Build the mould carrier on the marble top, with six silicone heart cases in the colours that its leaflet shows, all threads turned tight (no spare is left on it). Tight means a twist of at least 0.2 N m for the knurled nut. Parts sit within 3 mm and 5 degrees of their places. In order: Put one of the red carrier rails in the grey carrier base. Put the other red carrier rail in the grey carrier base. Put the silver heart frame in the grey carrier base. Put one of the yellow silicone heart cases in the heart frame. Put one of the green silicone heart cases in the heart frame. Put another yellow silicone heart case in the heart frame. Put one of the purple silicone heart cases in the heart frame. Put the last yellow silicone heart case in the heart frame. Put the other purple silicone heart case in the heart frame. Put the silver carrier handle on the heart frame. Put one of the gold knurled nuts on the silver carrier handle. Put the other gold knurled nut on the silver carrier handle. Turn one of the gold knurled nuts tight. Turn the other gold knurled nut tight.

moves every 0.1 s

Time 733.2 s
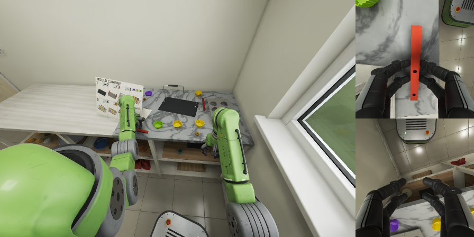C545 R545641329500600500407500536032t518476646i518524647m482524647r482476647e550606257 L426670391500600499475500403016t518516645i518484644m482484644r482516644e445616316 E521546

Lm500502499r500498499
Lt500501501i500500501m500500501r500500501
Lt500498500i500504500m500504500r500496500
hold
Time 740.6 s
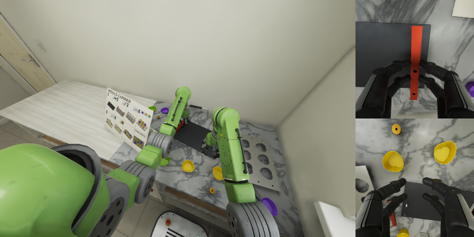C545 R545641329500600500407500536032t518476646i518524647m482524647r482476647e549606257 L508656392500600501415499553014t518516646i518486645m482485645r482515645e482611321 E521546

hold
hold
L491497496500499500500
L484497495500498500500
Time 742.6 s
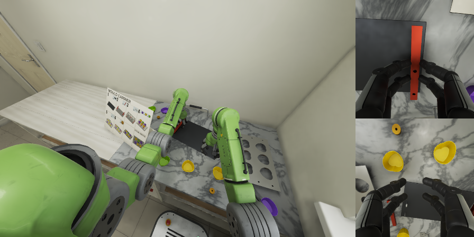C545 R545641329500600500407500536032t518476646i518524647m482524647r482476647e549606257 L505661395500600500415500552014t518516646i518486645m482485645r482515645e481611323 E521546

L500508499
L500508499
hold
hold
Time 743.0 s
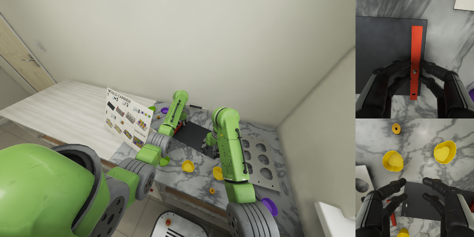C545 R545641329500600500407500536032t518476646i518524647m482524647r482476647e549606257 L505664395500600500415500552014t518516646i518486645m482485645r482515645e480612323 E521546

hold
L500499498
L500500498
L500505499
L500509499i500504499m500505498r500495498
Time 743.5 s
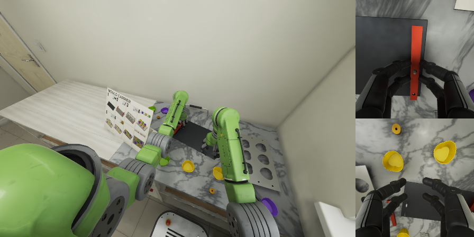C545 R545641329500600500407500536032t518476646i518524647m482524647r482476647e549606257 L506665395500600500415500552014t518516646i518486645m482485645r482515645e480613322 E521546

L500507498t500499500i500501500m500502500r500498500
L500502498t500501500i500499500m500499500r500501500
Lt500502500i500499500m500499500r500502500
Lt500502500i500498500m500498500r500502500
Lt500503500i500498500m500497500r500502500
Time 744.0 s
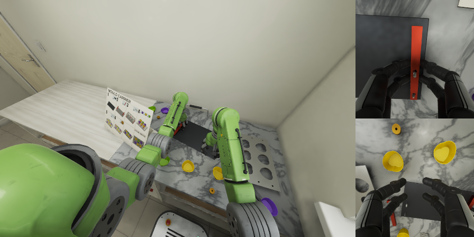C545 R545641329500600500407500536032t518476646i518524647m482524647r482476647e549606257 L505667395500600500415500552017t518518646i518484646m482484646r482517646e480614322 E521546

Lt500502500i500497500r500502500
L500499499t500502500i500496500m500497500r500503500
Li500496501m500497501r500503501
Lt500502501
hold
Lr500501500
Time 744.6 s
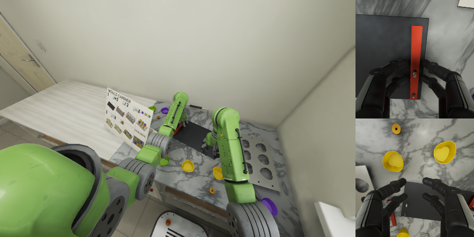C545 R545641329500600500407500536032t518476646i518524647m482524647r482476647e549606257 L505667395500600500415500552027t518522647i518479646m482479647r482521647e480614322 E521546

Li500499500
R502500500 L500497499
R510503507 L500485499
R520507516 L500470499t500502500i500497500m500497500r500503500
R532511525e511502524 L500456499t500508500i500492500m500491500r500508500e501489503
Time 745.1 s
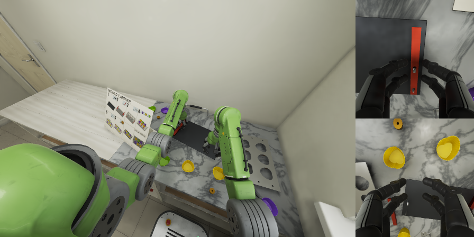C545 R549642332500600499407500536032t518476646i518524647m482524647r482476647e551606260 L506661395500600501415500552029t518522647i518478646m482478647r482522646e481612323 E521546

R540514532500499500500e514498529 L500450499t500513500i500487500m500486500r500513500
R545516537501499500500e517498533 L500453499t500516500i500483500m500483500r500517500e502481506
R546516539e520499535 L501462499t500517500i500482500m500482500r500518500
R547518538 L500480498t500514500i500485500m500485500r500515500
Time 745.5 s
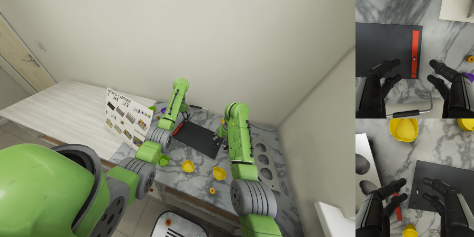C545 R566649347500600498406500535032t518476646i518524647m482524647r482476647e557605273 L505644395500600501415500552063t518540647i518461647m482461647r482539647e481605325 E521546

R547515538502499500500e513501521 Le500484502
R546516537e524493535
R543514535
R535511528
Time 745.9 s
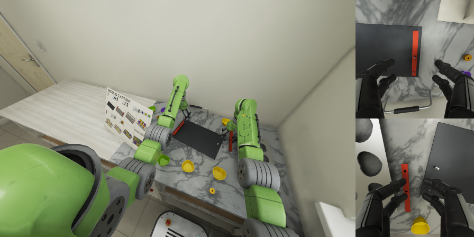C545 R585655362499600498406500534032t518476646i518524647m482524647r482476647e567601288 L505641395500600500415500552080t518548647i518452647m482452647r482548647e481601325 E521546

R525507520
R513504510
R504500502502500499500
R499499498502499499500
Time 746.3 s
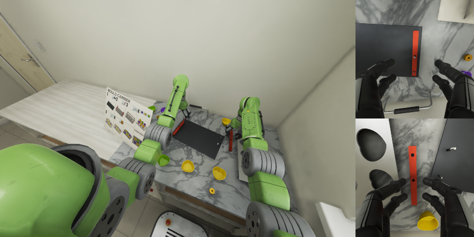C545 R591657367499600499406500534032t518476646i518524647m482524647r482476647e570597293 L505641395500600500415500552081t518548647i518452647m482452647r482548647e481601324 E521546

R499499498
hold
R500501499
R501511497
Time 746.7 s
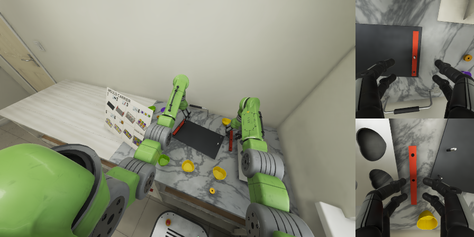C545 R591658368500600500406500534032t518476646i518524647m482524647r482476647e570598293 L505641395500600500415500552081t518548647i518452647m482452647r482548647e481601325 E521546

R501521495500501500500
R501526495
R500522497
R500514498
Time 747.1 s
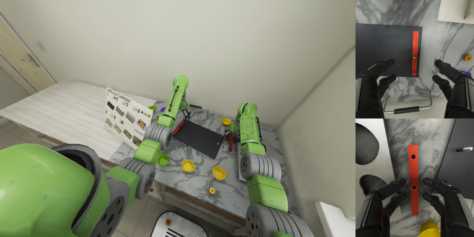C545 R592667367500600500406500534032t518476646i518524647m482524647r482476647e570603292 L505641395500600500415500552081t518548647i518452647m482452647r482548647e481601325 E521546

hold
hold
hold
Rt500505500i500494500m500494500r500505500
Rt500511500i500490500m500490500
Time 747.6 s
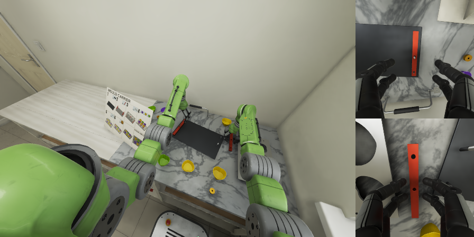C545 R592668367500600500406500534031t518477647i518523647m482523647r482477647e570603292 L505641395500600500415500552081t518548647i518452647m482452647r482548647e481601325 E521546

Rt500507500i500495500m500495500r500505500
Rt500505500i500494500m500494500r500505500
Rt500499500i500496500r500505500
Rt500501499i500498499m500498499r500502499
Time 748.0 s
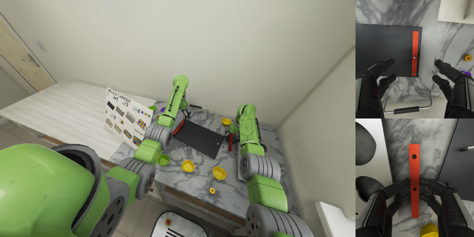C545 R592668367500600500406500534017t518484647i518517647m482516647r482484647e570603292 L505641395500600500415500552081t518548647i518452647m482452647r482548647e481601325 E521546

Rt500505498i500494497m500493497r500505498
Rt500508497i500490496m500490496r500509496
Rt500507498
hold
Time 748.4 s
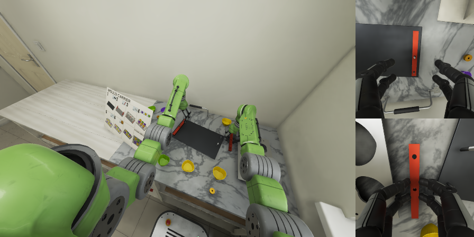C545 R592668367500600500406500534014t518485646i518515646m482515646r482485646e570603292 L505641395500600500415500552081t518548647i518452647m482452647r482548647e481601325 E521546

hold
hold
hold
R499499498
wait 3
R499485498500499500500
R499470498500497500500
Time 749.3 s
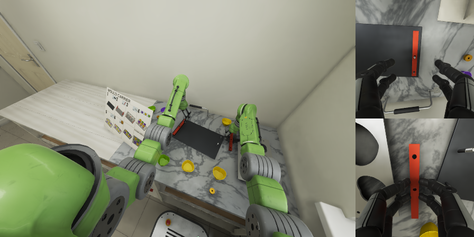C545 R591665366500600500406500533014t518485646i518515646m482514646r482485646e570603292 L505641395500600500415500552081t518548647i518452647m482452647r482548647e481601324 E521546

R496457498501488500500
R493457496500477500500
R489469495500464500500
R486485494500454499500
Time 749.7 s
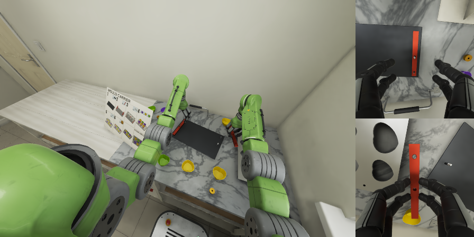C545 R588651365500600501400500496014t518485646i518515646m482514646r482485646e569597291 L505641395500600500415500552081t518548647i518452647m482452647r482548647e481601325 E521546

R485497493499449499500
R485501494499448500500
R485502494499448500500
R486502494500448500500
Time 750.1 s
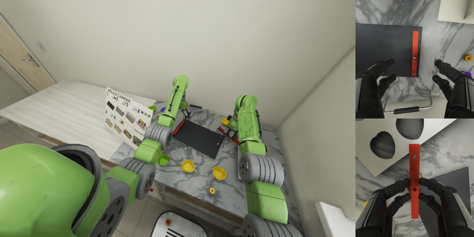C545 R582652363500600500429500430014t518485646i518515646m482514646r482485646e566596288 L505641395500600500415500552081t518548647i518452647m482452647r482548647e481601325 E521546

R486502494500448500500
R485503494500448500500
R485502494500448500500
R485503493500448500500
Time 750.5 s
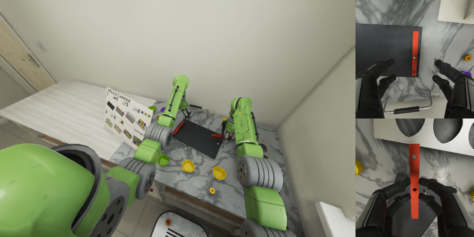C545 R577653362500600500494500400014t518485646i518515646m482514646r482485646e563595285 L505641395500600500415500552081t518548647i518452647m482452647r482548647e481601325 E521546

R485502494500448500500
R485502494500449500500
R486502494500450500500
R486502494500452500500
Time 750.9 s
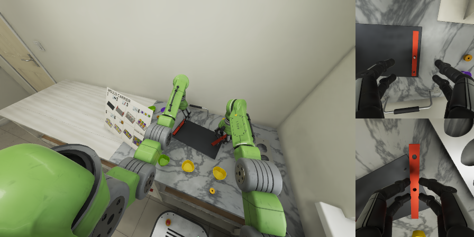C545 R570655360500600500562500421014t518485646i518515646m482514646r482485646e560594283 L505641395500600500415500552081t518548647i518452647m482452647r482548647e481601325 E521546

R489502495500460500500
R492501496500471500500
R496500497500484500500
hold
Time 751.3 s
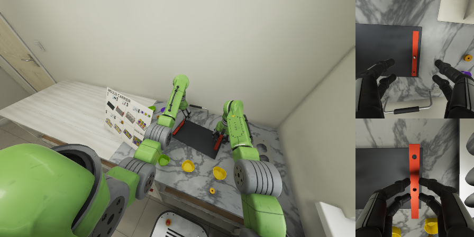C545 R568655359500600500585500448014t518485646i518515646m482514646r482485646e558593282 L505641395500600500415500552081t518548647i518452647m482452647r482548647e481601325 E521546

hold
Re500524502
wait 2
R496504493e498508495
R494509488
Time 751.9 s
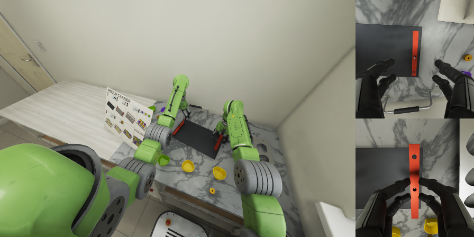C545 R567655358500600500585500448014t518485646i518515646m482514646r482485646e558593281 L505641395500600500415500552081t518548647i518452647m482452647r482548647e481601325 E521546

R495508489
R498501495501500500500
R499502498t500507497i500492497m500492497
R500507499
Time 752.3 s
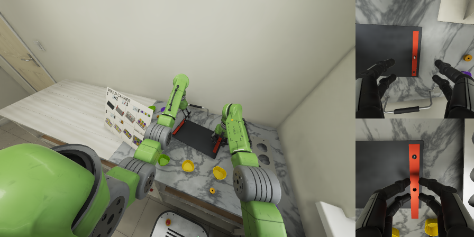C545 R566657356500600501585500448014t518485646i518515646m482514646r482485646e557596278 L505640395500600500415500552081t518548647i518452647m482452647r482548647e481601325 E521546

R500509499
R501508499
R500508498
R500507498
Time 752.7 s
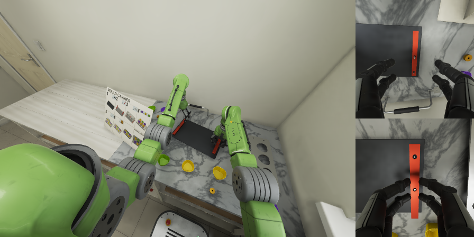C545 R566661356500600501585500448014t518486646i518515646m482514646r482485646e557598278 L505640395500600500415500552081t518548647i518452647m482452647r482548647e481601325 E521546

R500504499
hold
hold
hold
R500505498
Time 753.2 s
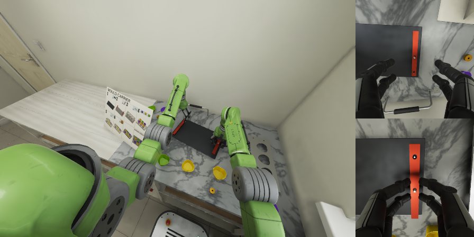C545 R566663356500600501585500448014t518486646i518515646m482514646r482485646e557598278 L505640395500600500415500552081t518548647i518452647m482452647r482548647e481601325 E521546

R500510498t500505498i500493498m500494498r500505498
R500509498t500502499i500498499m500498499r500502499
Rt500499500i500501500m500501500r500499500e501504503
Rt500499500i500501500r500499500
